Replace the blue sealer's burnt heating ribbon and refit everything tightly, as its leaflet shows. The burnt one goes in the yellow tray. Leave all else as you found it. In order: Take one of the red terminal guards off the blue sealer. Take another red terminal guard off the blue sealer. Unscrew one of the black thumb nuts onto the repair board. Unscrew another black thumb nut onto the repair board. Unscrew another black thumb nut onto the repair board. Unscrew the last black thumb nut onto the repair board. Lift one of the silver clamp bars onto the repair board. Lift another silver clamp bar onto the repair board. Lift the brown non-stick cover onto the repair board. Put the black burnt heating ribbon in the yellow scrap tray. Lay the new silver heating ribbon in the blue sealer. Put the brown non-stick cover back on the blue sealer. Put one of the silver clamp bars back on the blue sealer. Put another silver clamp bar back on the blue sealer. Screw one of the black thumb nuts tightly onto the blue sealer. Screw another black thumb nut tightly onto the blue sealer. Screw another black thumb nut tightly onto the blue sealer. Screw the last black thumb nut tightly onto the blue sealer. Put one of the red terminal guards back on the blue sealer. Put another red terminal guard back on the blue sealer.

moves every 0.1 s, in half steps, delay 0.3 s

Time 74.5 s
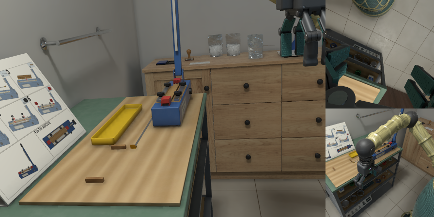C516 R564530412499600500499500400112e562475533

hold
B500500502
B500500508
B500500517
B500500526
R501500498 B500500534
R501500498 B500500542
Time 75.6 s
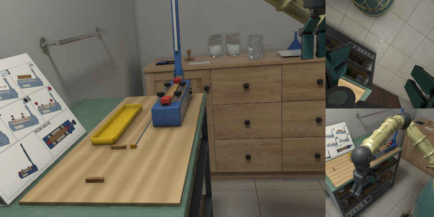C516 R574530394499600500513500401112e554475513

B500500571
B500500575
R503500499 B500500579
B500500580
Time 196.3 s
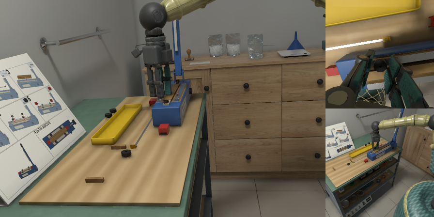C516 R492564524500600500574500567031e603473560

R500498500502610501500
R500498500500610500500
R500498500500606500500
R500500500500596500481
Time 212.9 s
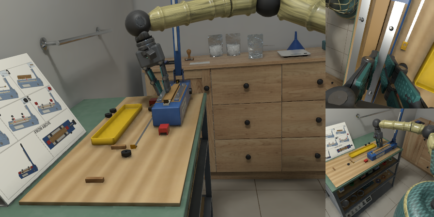C516 R494566542526596496405527516017e595503573

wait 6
R501504498
R501496498
R501488498
R501480498
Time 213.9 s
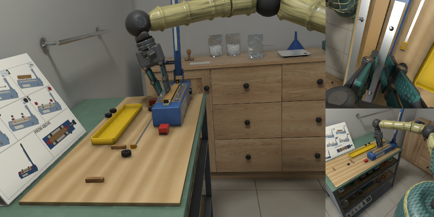C516 R494566542526596497405526516017e595502573

R500476500
R500476500
R501484498
hold
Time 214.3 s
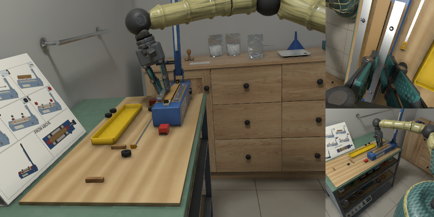C516 R494563542526597497405526516017e596501573

hold
hold
hold
R491492484
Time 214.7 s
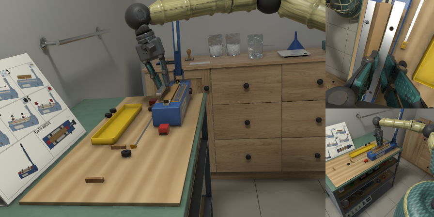C516 R494561542526597497405526516017e596500572

R482486463
R468488433
R456492408501500503500
R450496395
R449498393
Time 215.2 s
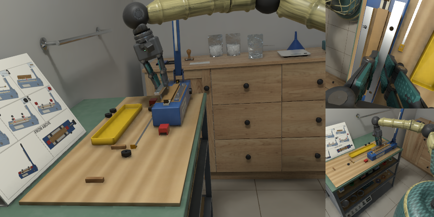C516 R491559536526597497405526516017e591499568

R449498393501500503500
R449498393500500504500
R450498391
R449502393
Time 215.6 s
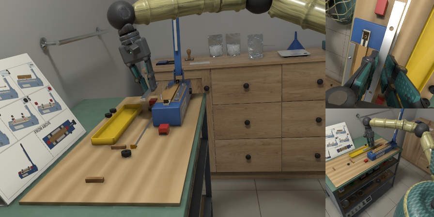C516 R480559513525597497405525516017e578499553

R447502392501500503500
R448500390
R450498391500500504500
R447500392e455512394
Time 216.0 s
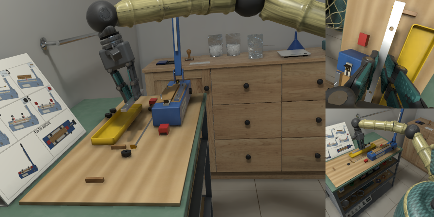C516 R469559490524597497404524516017e565501534

R446504394
R449508393501500503500
R453516402502500505500
R460528415
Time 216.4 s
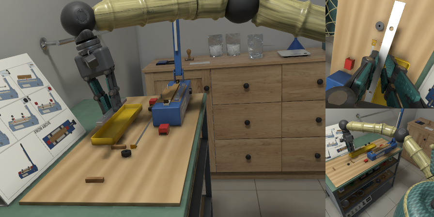C516 R459558469522597497404523516017e557503517

R470548438
R481566460501500503500
R491574484
R497570496
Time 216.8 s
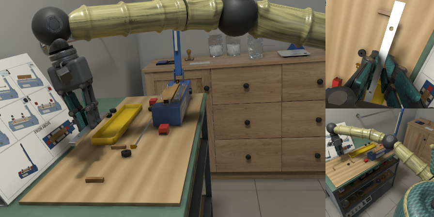C516 R448563445521598497404521516017e548514488

R499554502
R500536500
R500516500
hold
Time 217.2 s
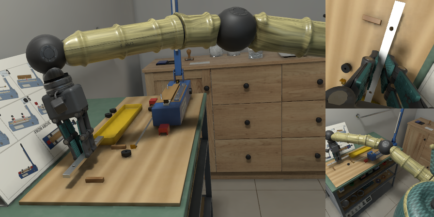C516 R446579441520598498403520516017e546521488

hold
hold
R500500500499502502510
hold
R501500503500500500500
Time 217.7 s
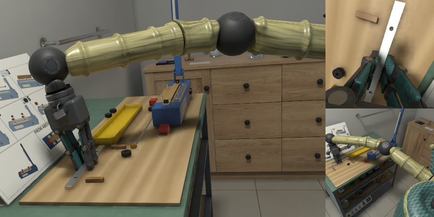C516 R446582441520598498403520516017e546522488

hold
hold
hold
R501480503501500503500
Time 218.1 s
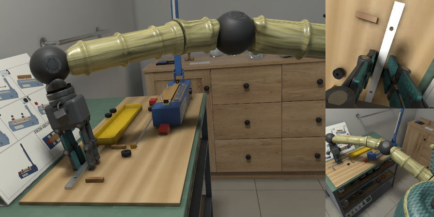C516 R446582441519598497403519517026e546521489

R503456506502500505500
R516432525502500508500
R531426544501500510495e532422579
R542432566501500512500
